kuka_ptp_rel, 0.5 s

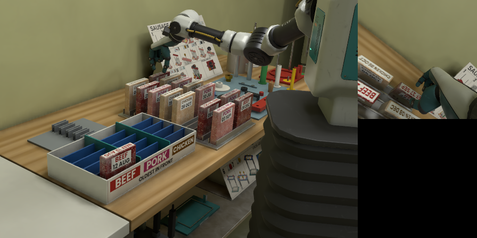R joints 28 49 62 37 -62 10, 491 -660 146, 0 0 -100, 87 -49 0, 19, tips 15 23 124, 15 71 125, 6 43 74, -10 40 66, -21 39 60. Torso joints 448. Base. Camera 294 991 638, 6 -92 -39, -99 -9 6

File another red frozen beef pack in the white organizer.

PTP_REL {A1 1.53, A2 -2.04, A3 -6.12, A4 -1.02, A5 3.52, A6 -2.97}
GRIP(11.6)
SET_thumb({thumb_x -0.1, thumb_y 4.9, thumb_z 0.0})
SET_index({index_x -0.7, index_y -5.2, index_z 0.0})
